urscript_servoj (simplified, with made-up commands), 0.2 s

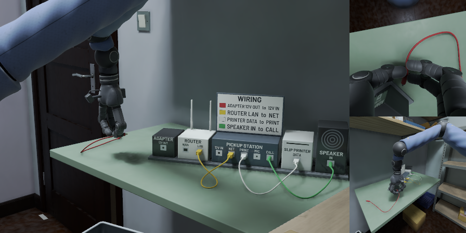R joints 124 18 -113 119 -64 18 106, 627 25 84, 7 1 -100, 10 99 2, 0, tips 0 -13 158, 15 6 158, -15 9 160. Torso joints 543. Base. Camera -68 -1240 474, 58 78 -22, 80 -60 0
servoj([2.1700, 0.3147, -1.9713, 2.0857, -1.1249, 0.3209, 1.8471])
rq_move(255)
set_thumb([0.000, -0.013, 0.158])
set_index([0.015, 0.006, 0.158])
set_middle([-0.015, 0.009, 0.160])
set_torso([0.543])
set_base([0.000, 0.000, 0.0000])

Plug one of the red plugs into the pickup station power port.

servoj([2.2052, 0.4045, -2.0062, 2.1515, -1.1364, 0.3301, 1.6825])
set_thumb([0.000, -0.010, 0.156])
set_index([0.015, 0.005, 0.158])
set_middle([-0.015, 0.005, 0.158])
set_base([0.000, 0.000, 0.0001])
